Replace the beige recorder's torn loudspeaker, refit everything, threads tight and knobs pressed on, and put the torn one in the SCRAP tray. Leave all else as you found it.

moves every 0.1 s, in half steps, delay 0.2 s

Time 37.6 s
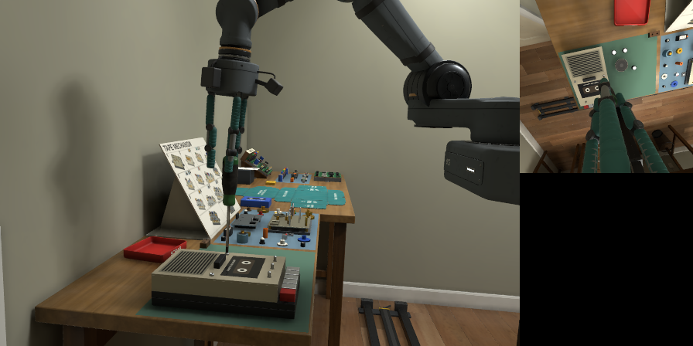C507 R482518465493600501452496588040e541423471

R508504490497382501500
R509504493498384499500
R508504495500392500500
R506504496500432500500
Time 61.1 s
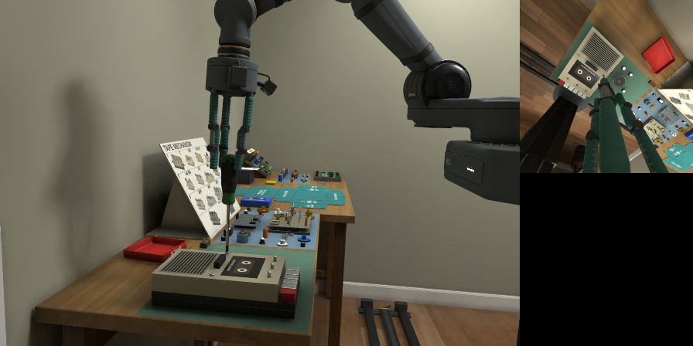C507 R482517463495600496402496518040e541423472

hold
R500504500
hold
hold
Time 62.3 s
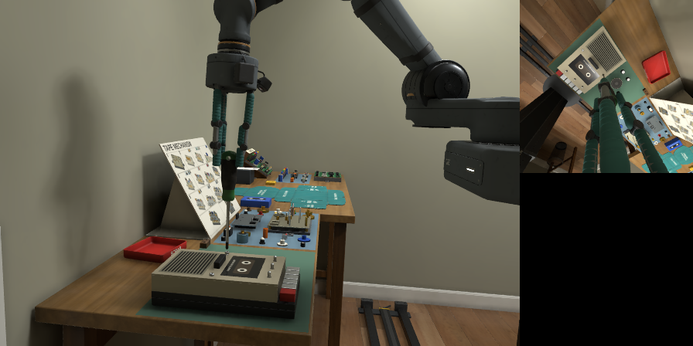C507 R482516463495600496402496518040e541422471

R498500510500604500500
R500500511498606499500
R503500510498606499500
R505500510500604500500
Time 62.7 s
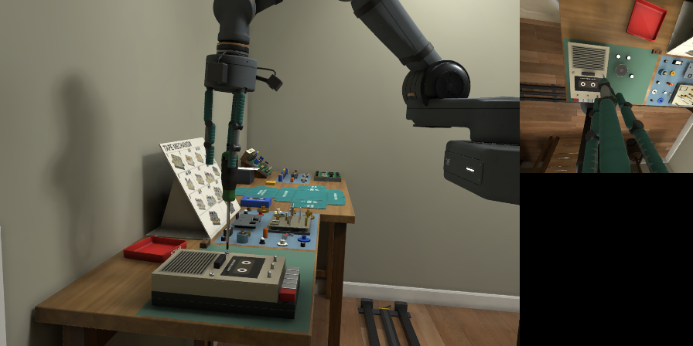C507 R482516465494600501444496583040e541423471

R508498507500604500500
R509498505500606500500
R509500505500606500500
R509502503498604499500
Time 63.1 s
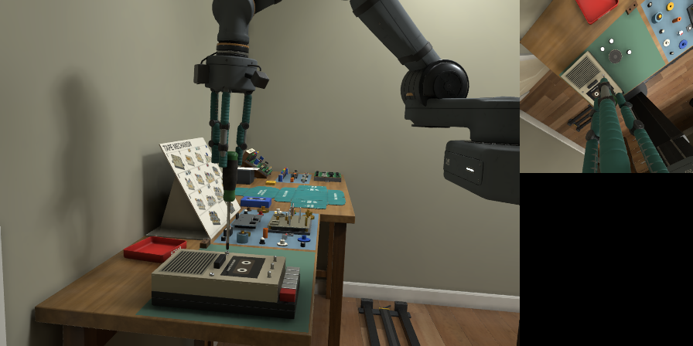C507 R483516467497600504530497595040e540422470

R510500502498604499500
R511498500500598500500e497506501
R507498498500562500500
hold
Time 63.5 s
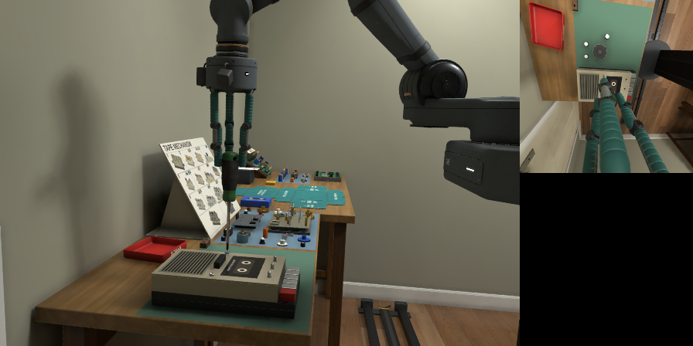C507 R485516468501600505585497553040e539422470

R500500500
R500500500500500500500
R500500500
R500502500
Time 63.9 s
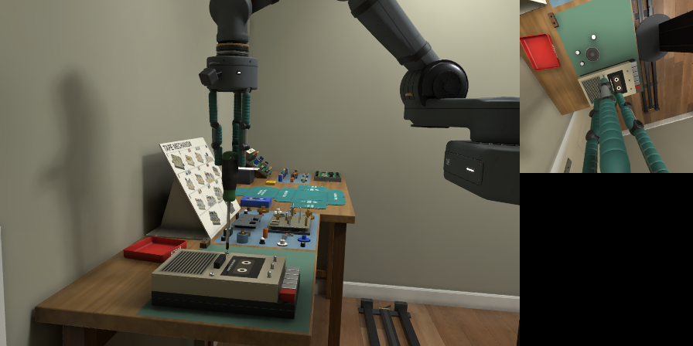C507 R485516468502600505596496528040e539423470

R499508502
R497514501500492500500
R494510500500452500500
R491504501500408500500
R488504498502386501500
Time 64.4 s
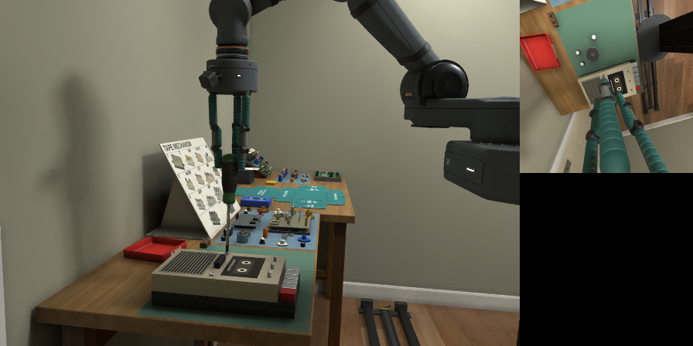C507 R485517468502600505594496535040e539423470

R489504496502382501500
R489504494500384500500
R492504493500384500500
R493504489502382501500
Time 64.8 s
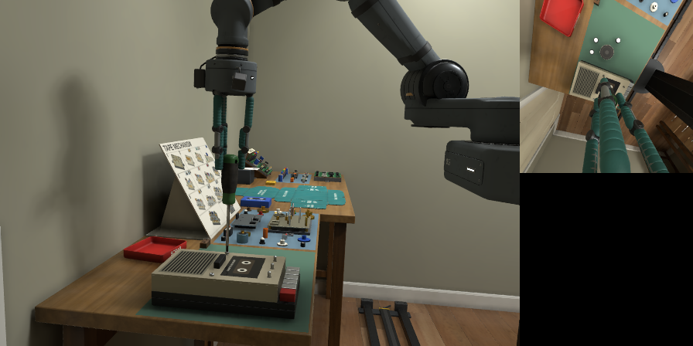C507 R483517467498600505546497589040e539423470

R496504488502382501500
R498504489502384501500
R500504489500384500500e501510509
R503504491500382500500
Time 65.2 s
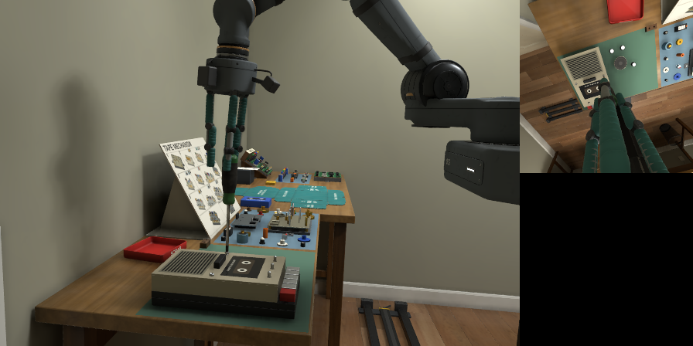C507 R481517465494600501461497592040e540422470

R507504492502382501500
R510504491502382501500
R509504493502382501500
R510504495502384501500
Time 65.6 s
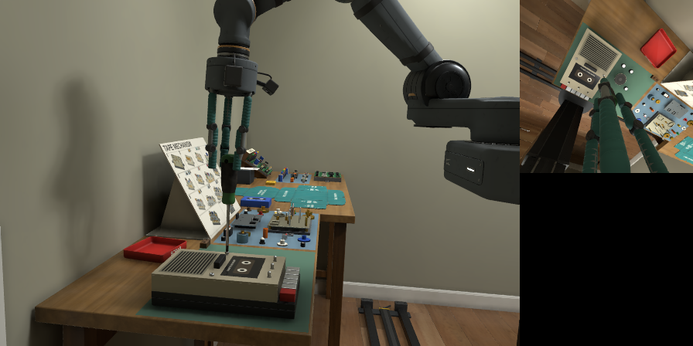C507 R482517463495600496404496528040e541423472

R509504499502392501500
R506504500502432501500
R502504501500474500500
R500504500
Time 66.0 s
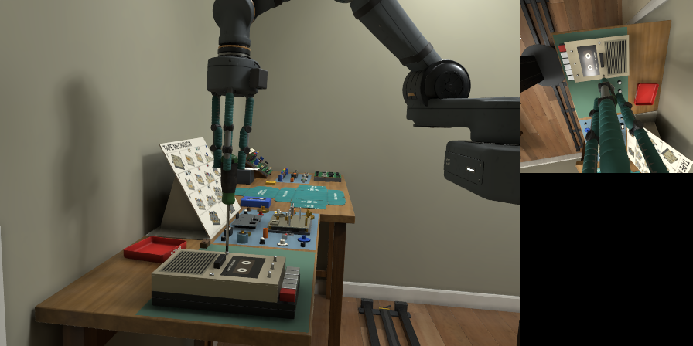C507 R484517462499600494416496446040e540423472

hold
hold
R499504497502506501500
R499502497502512501500
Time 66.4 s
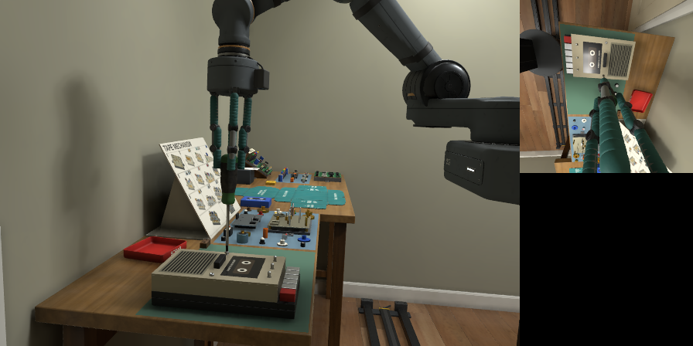C507 R485517462500600493422496437040e540423472

R498492499500510500500
R499478502
R500464500500508500500
R500462496501520498500
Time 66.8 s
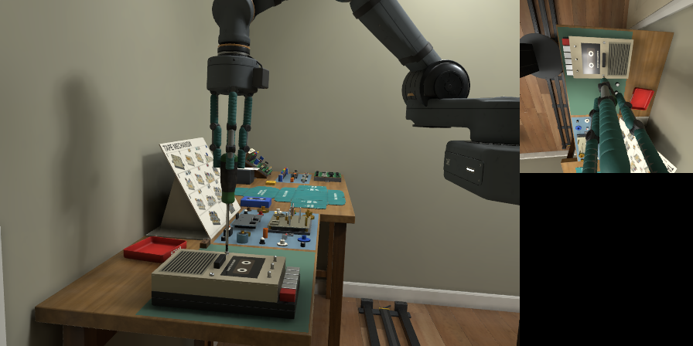C507 R484516462499600494419496442040e540423471

R500476489500552496500
R498492482500584494500
R499498480500600494500
R499498478500604494500e495506490
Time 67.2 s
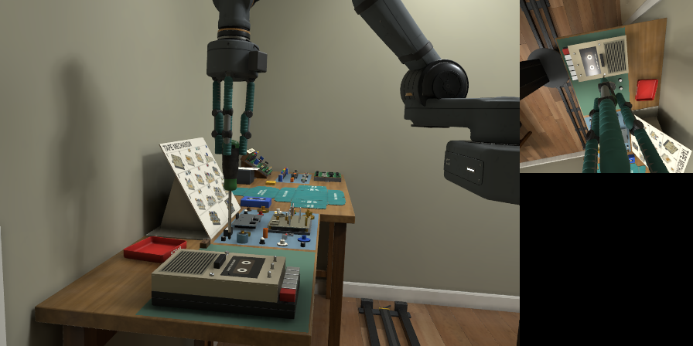C507 R484510460500600494405498468040e541421471

R499500480500604494500
R499500480500606494500
R498500478500606494500
R499500478500606494500
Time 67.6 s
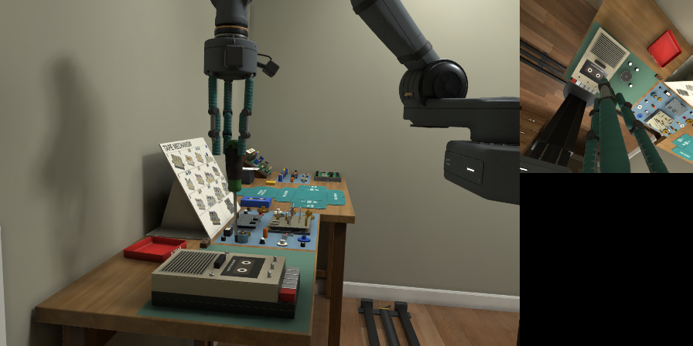C507 R484510456501600495411503545040e540421468

R499500480502606494500
R499500480502606494500
R499500480502608494500
R499500478502608494500
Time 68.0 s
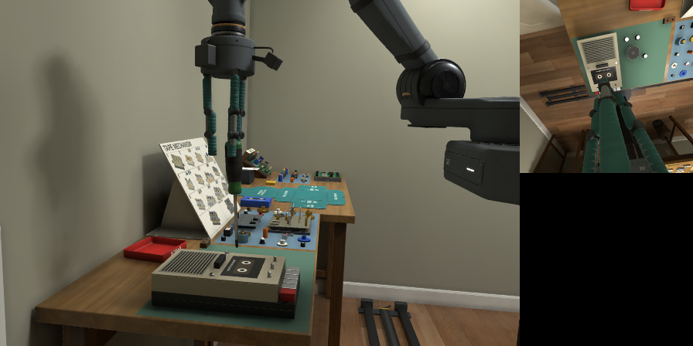C507 R484510451502600496471505596040e539421465

R501498479501606496500e497504490
R501498481501606496500
R501500481502606494500
R498500478502606494500
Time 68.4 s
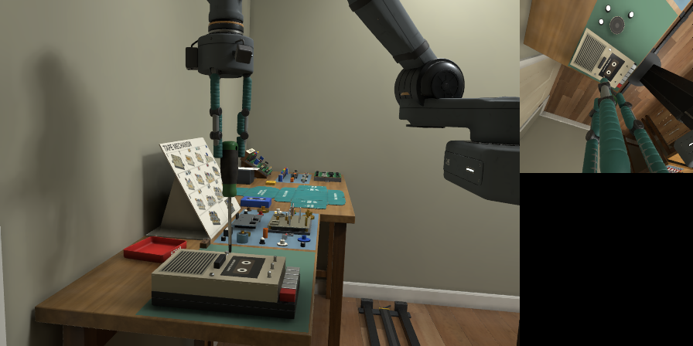C507 R484510447503600496550502587040e538421462

R497500480504608495500
R499498480504608495500
R501498481504606495500
R499500480506606496500
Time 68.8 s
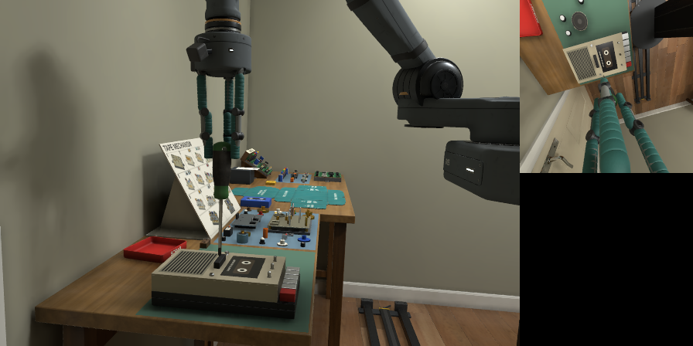C507 R483510442504600497597497523040e536422459

R498500478506606496500e495506485
R499500478505606498500e495508490
R501500481503602497500
R502504484503590497500
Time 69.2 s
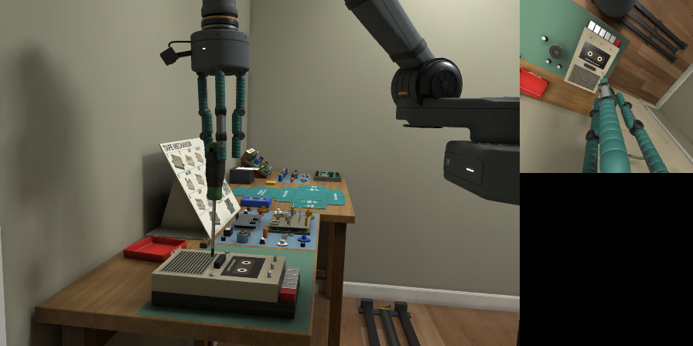C507 R483510438505600498583495445040e535422455

R502518488503560499500
R505530491501530498500
R505520498
R502506501500502500500
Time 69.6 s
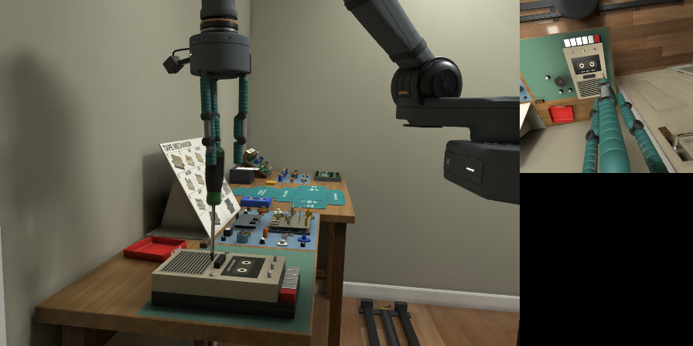C507 R483512434505600498541496409040e534423453

hold
hold
hold
hold
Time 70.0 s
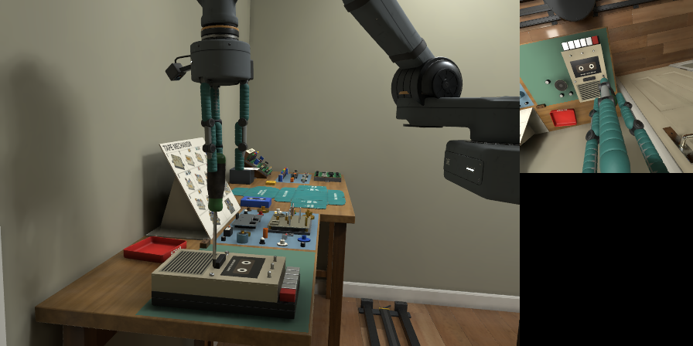C507 R484514434506600498539496408040e533424453

hold
R496506500
R493514502
R495516502
R497512503
R500510500
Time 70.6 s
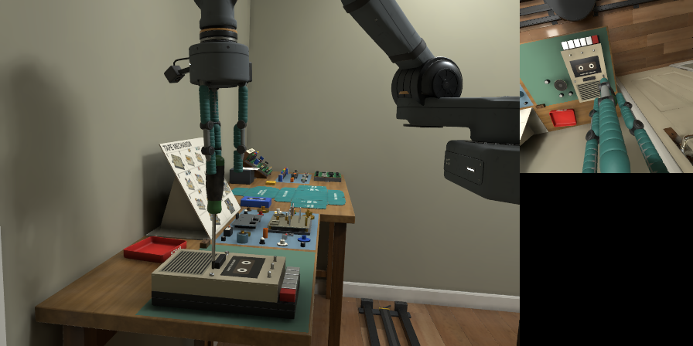C507 R483516434506600498539496408040e532425453

R502508501500492500500
R500504504502452501500
R498504510502408501500
R496504511502386501500
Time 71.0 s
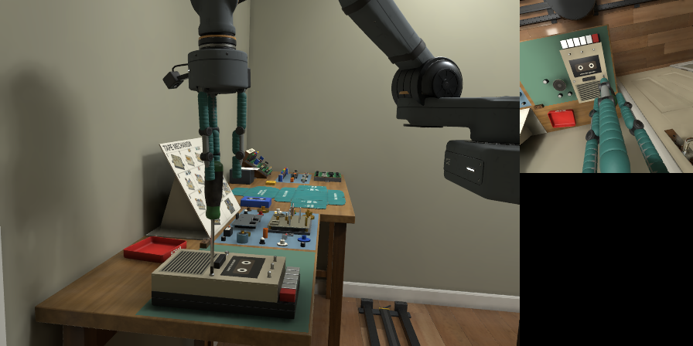C507 R483518435506600498541496409040e532426453

R494504511500382500500
R492504510502382501500
R491504507502382501500
R490502505502382501500
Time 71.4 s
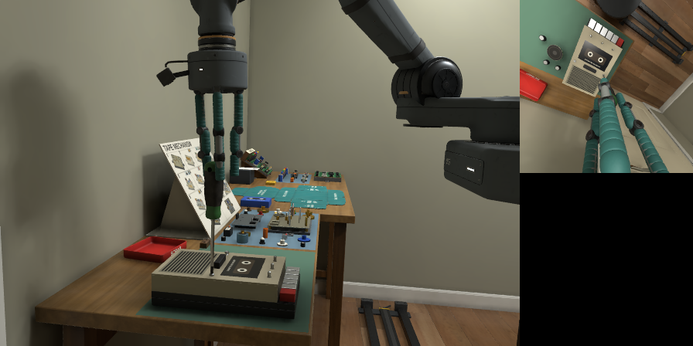C507 R482518437505600502593496464040e532425452

R488502504500382500500
R489502502500382500500e506504507
R488502498500384500500
R489502494502384501500
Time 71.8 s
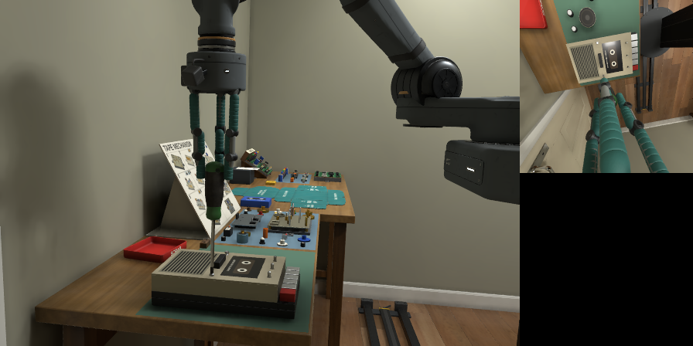C507 R480518438501600505586496550040e532425451

R490502492502382501500
R493502491502382501500
R495502492500384500500
R497502490500384500500
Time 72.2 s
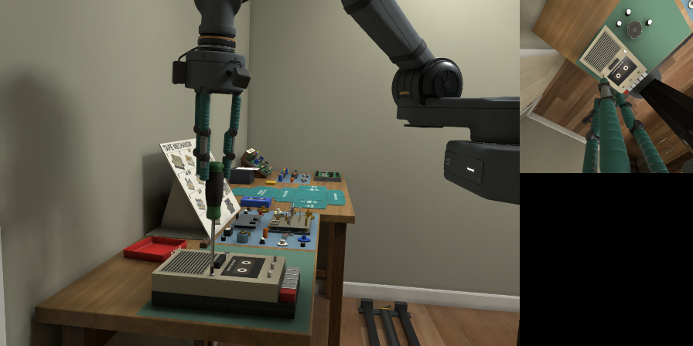C507 R477518437496600504515497599040e533425452

R500502489502384501500
R502502488502384501500
R504502489502384501500
R505502491502382501500
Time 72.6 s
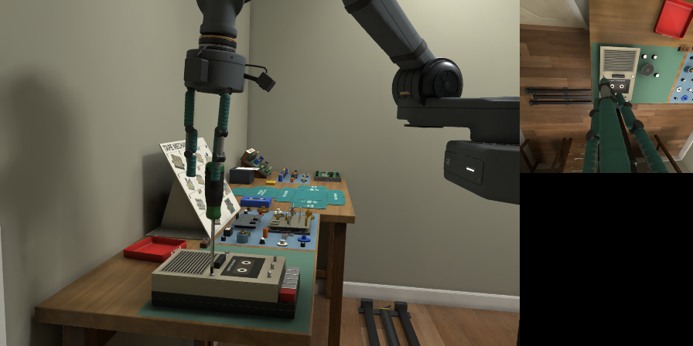C507 R477518435494600499433497574040e534425453

R507502492502382501500e498512506
R508502495502384501500e498512506
R510502497500392500500e497506503
R506502500500432500500e497500501
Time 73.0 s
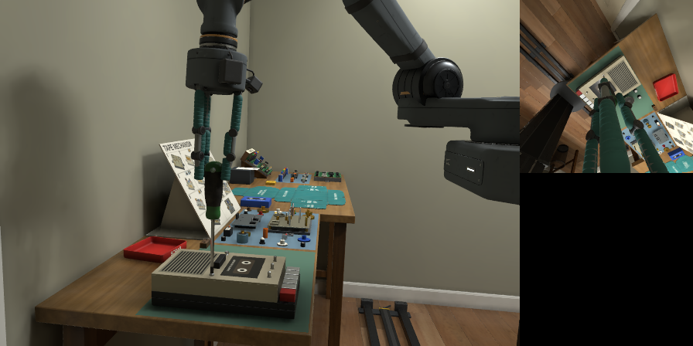C507 R478518433497600495400496494040e534425454

hold
hold
hold
R499494502
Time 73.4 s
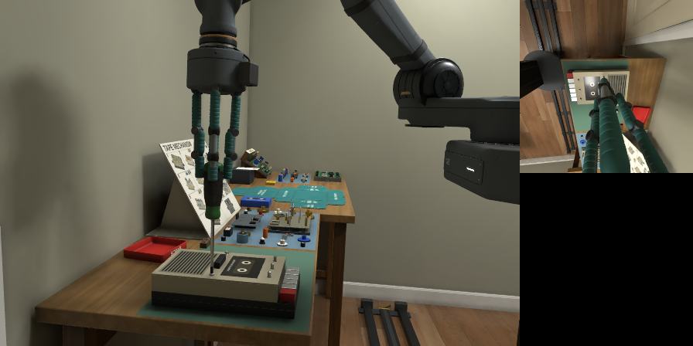C507 R480518432499600494417496445040e533426454

R499488502500508500500
R495490502500550500500
R490496503500594500500
R488498504500614500500
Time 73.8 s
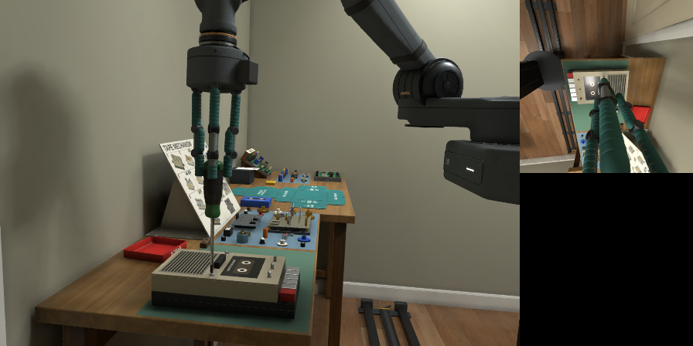C507 R479517432499600494416496446040e534425454

R490498505500616500500
R493500508498616499500
R496500511498616499500
R498498512498616499500
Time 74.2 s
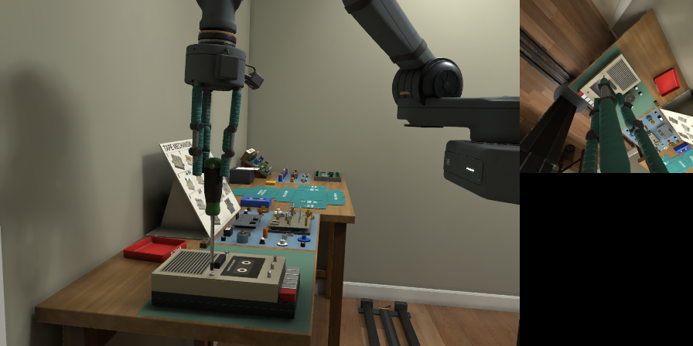C507 R477516433496600497403497523040e534425453

R500498511500616500500e499504497
R502500511500616500500
R505500510500616500500
R507500509498618499500
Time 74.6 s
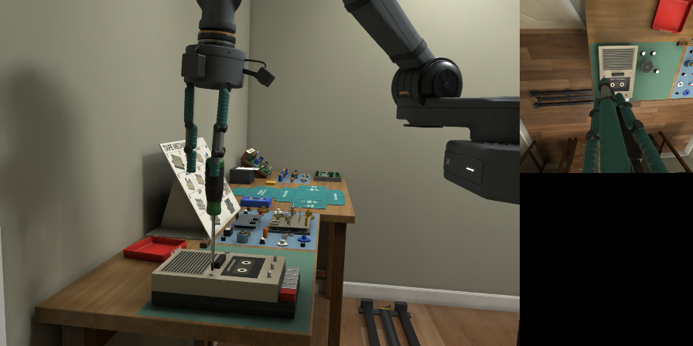C507 R477516436495600501456497590040e534424453

R508500507498618499500
R511500506500616500500
R511500504500616500500
R513500500500616500500
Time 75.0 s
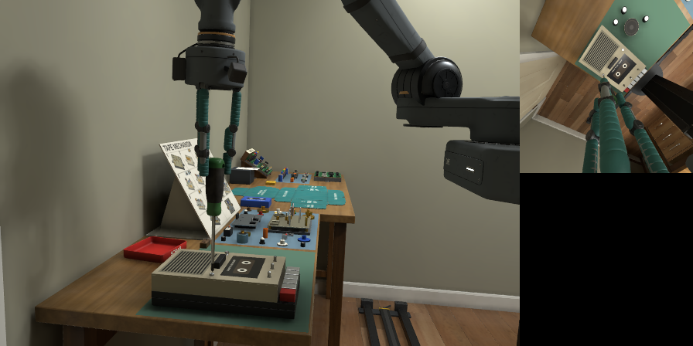C507 R478516438498600504542497591040e533425452

R511500498498616499500
R510500495498616499500e499504504
R511498493498618499500e502506507
R510498491500618500500
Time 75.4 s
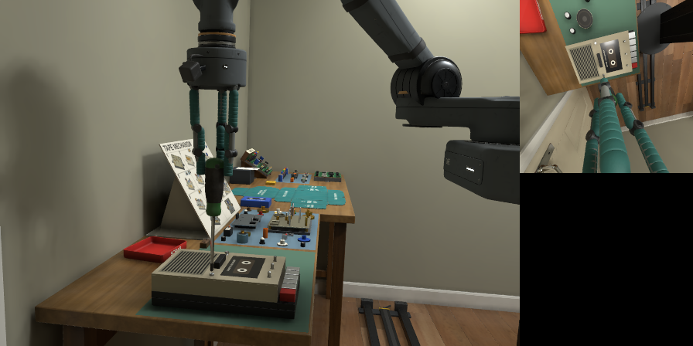C507 R481516438502600504597497525040e532424452

R507500488498616499500
R502500488498616499500
R502500490499608497500
R500500494500568500500
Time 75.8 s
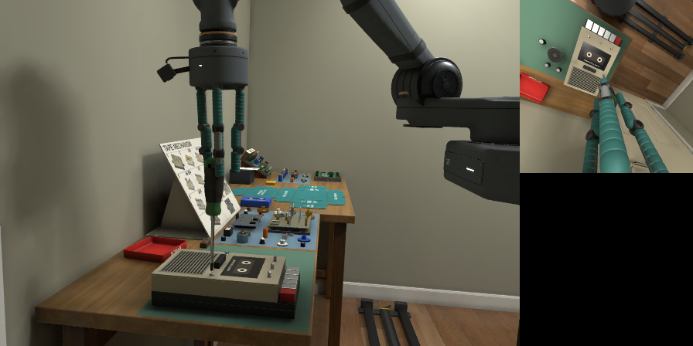C507 R482516436505600501580496440040e532425453

R499500497500524500500
hold
hold
R500508500
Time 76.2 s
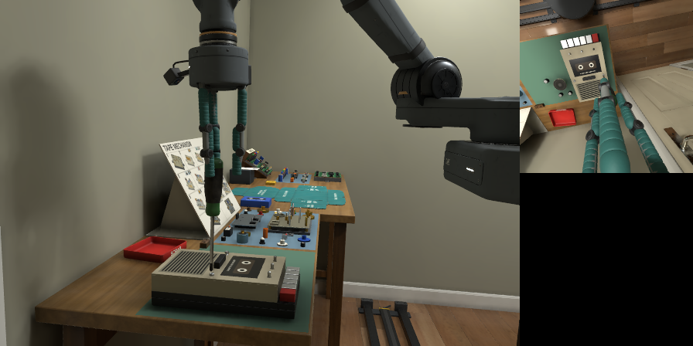C507 R483516435505600498539496408040e532424453

R502514501500492500500
R500510504502452501500
R498504510502408501500
R498504512502386501500
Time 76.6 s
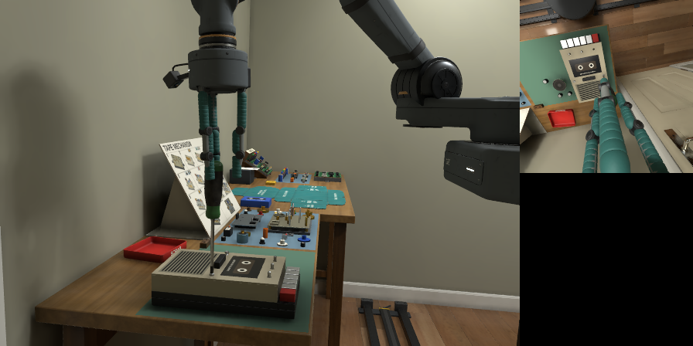C507 R483518435505600498541496409040e532425453

R495504513500382500500
R492504510502382501500
R491504507502382501500
R490504505502380501500e504506501
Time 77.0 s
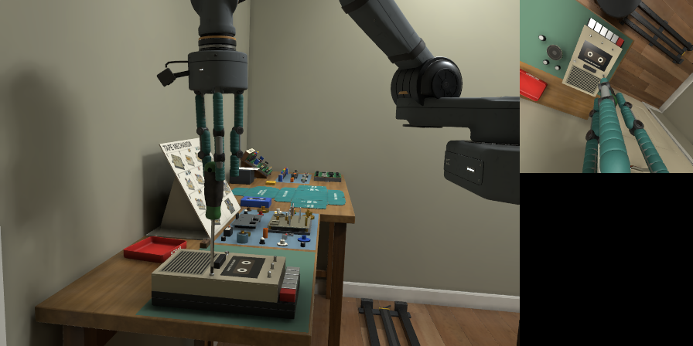C507 R482518437505600502593496464040e532425452

R488504504500382500500
R489504502500382500500
R487504500500382500500
R489504496502382501500
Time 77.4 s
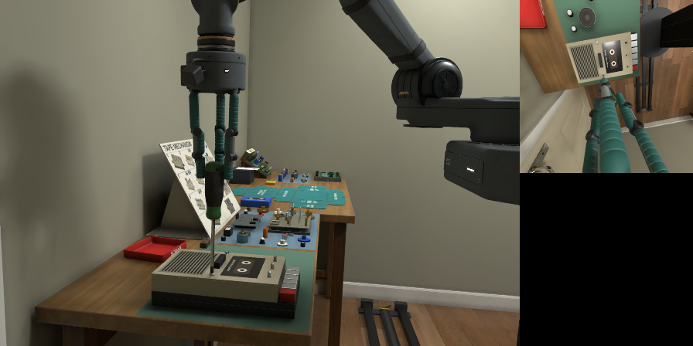C507 R480518438501600505587496550040e532426452

R490504492502382501500
R493504491500382500500
R495504492500382500500
R497504490500382500500
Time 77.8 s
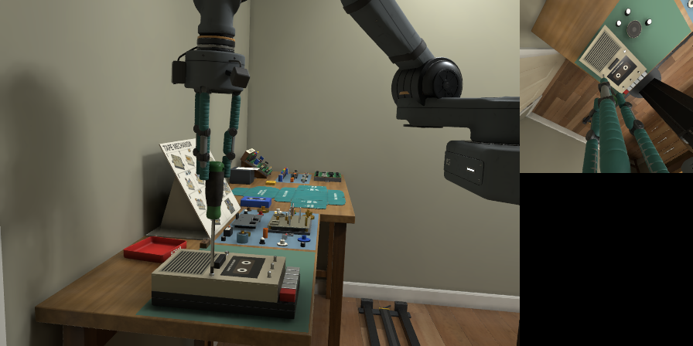C507 R477518437497600504516496599040e533425452

R500504489500382500500
R502504488502382501500
R504504489502382501500
R508504490502382501500e500506504
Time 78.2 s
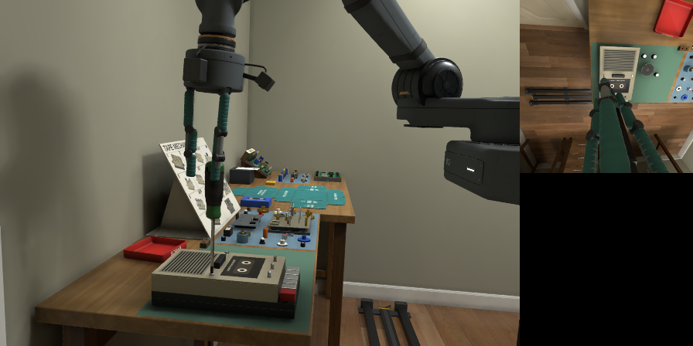C507 R477518435495600499433497574040e533425453

R509504493500382500500e499510508
R510504495500382500500
R510504497500390500500
R507504498502430501500
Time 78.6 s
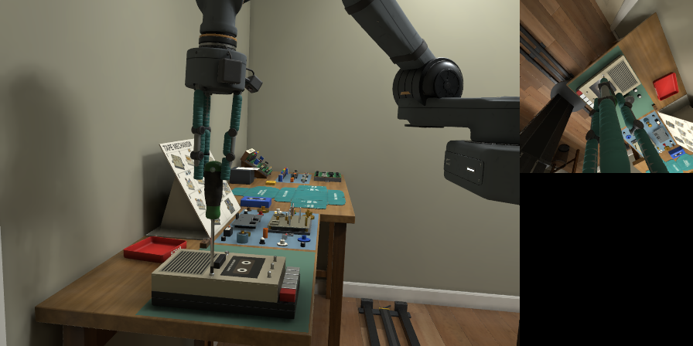C507 R478518433497600496400496495040e534425453

hold
hold
R499504502500498500500
hold
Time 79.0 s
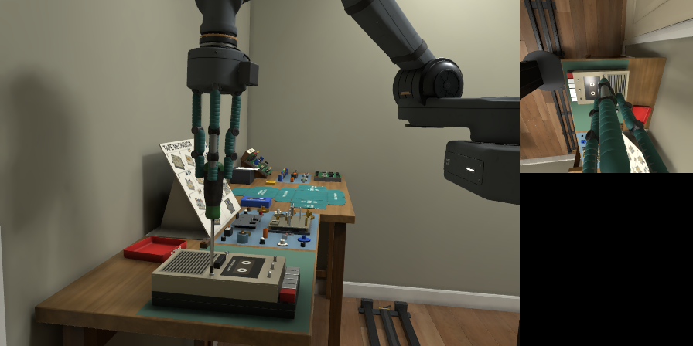C507 R480518432499600495416496445040e533425454

hold
R500496500
R498488499500508500500
R495488502500550500500
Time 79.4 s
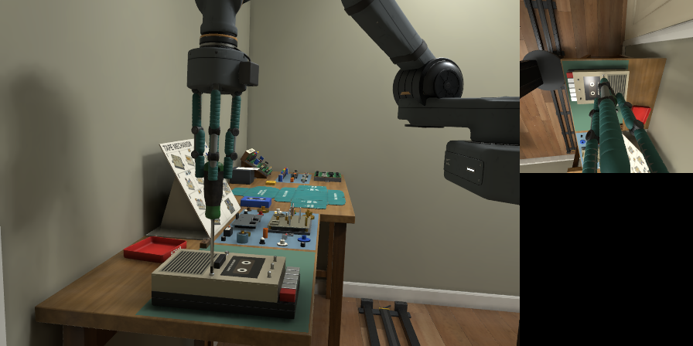C507 R480518432499600494417496445040e533425454

R490494503500594500500
R490498505500612500500
R489500507498616499500
R492500510498616499500
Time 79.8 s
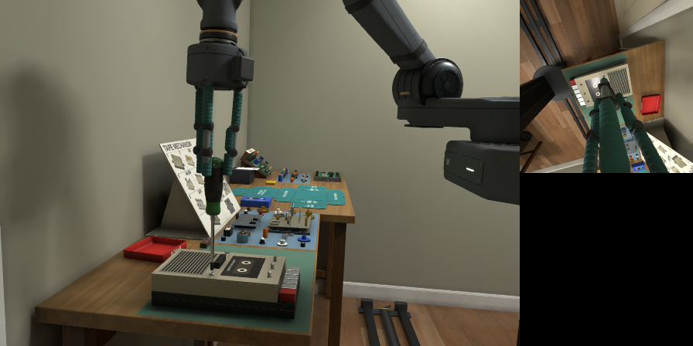C507 R479516433497600495402496479040e534425453

R496500511498616499500
R498500512500616500500e498506499
R500500513500616500500
R502500511498616499500
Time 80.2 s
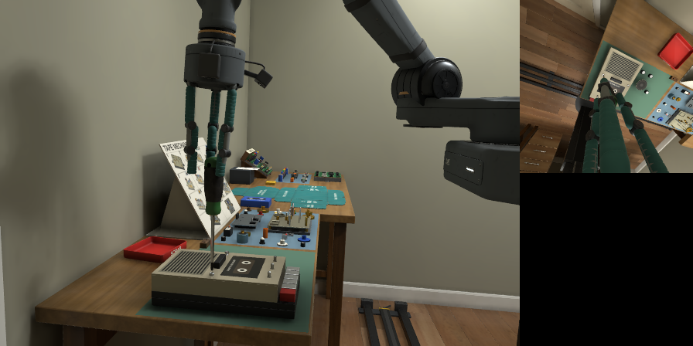C507 R477516435495600499422497562040e534424453

R505500510498618499500
R507500509500618500500
R510498508500616500500
R511498506498616499500
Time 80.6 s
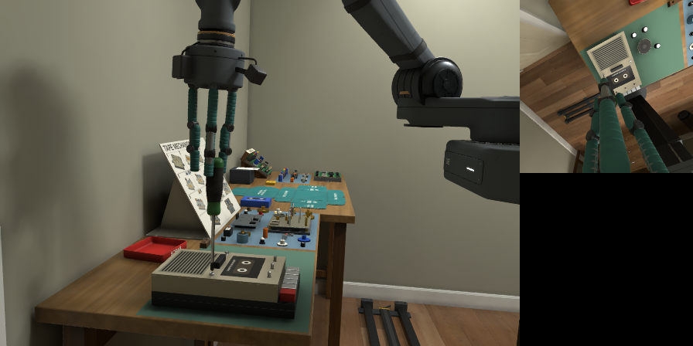C507 R477516437496600503499497600040e533425452

R511500504498616499500
R513500500500616500500
R512500496500618500500e499506502
R511500493498618499500
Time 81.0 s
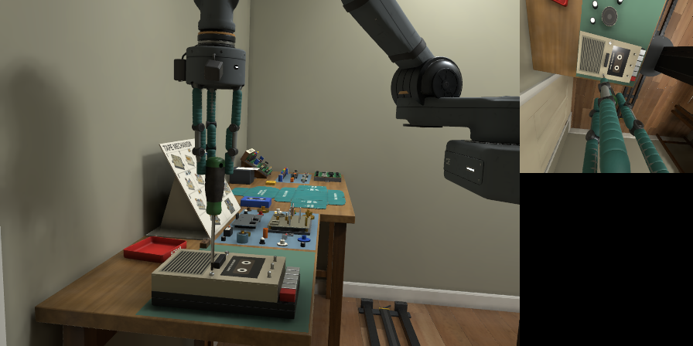C507 R479516439500600504577497564040e533424452

R510500495498616499500
R509500493498616499500
R507500488498616499500
R502498488500616500500
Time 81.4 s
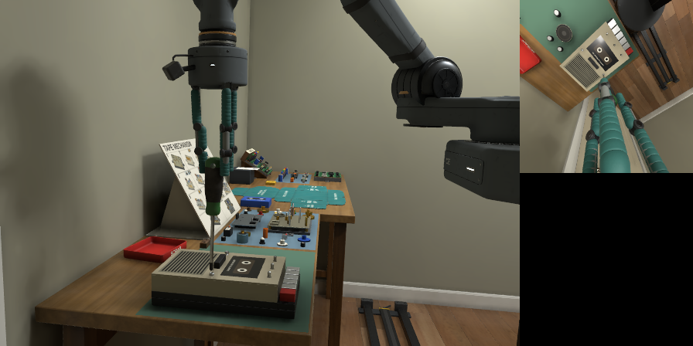C507 R482516438504600503598497480040e532425452

R500498489500608500500
R500500494498568499500
hold
R500500500500504500500
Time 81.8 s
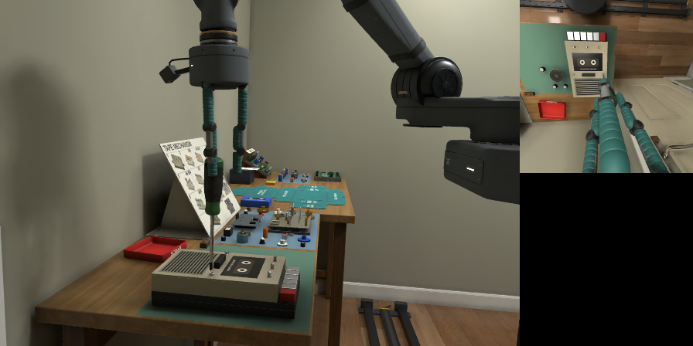C507 R483516435505600499549497413040e533424452

hold
hold
hold
hold
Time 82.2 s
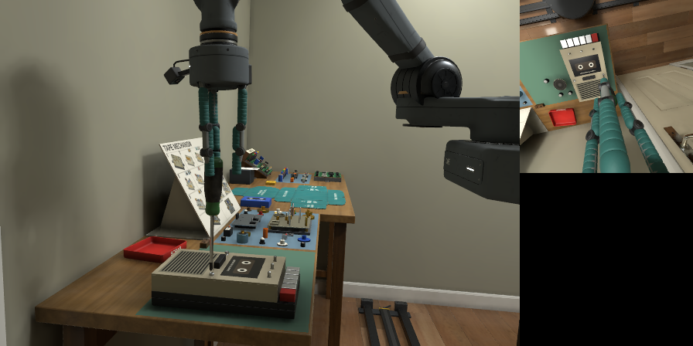C507 R482516435504600498539496408040e533424453

R502508501
R502516501500492500500
R500512504500452500500
R498504510500406500500
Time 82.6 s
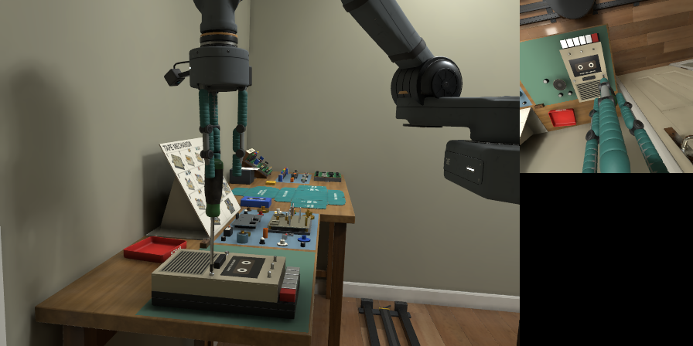C507 R483517435505600498540496408040e533424453

R498504512502386501500
R496504511502382501500
R493504508502382501500
R491504507502382501500e500508500
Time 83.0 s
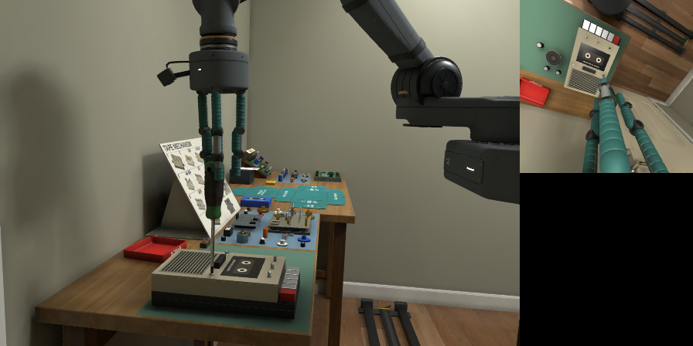C507 R483518437504600501589497454040e532424452

R490504505502382501500
R488504504500382500500
R487504501500382500500
R488504498502382501500
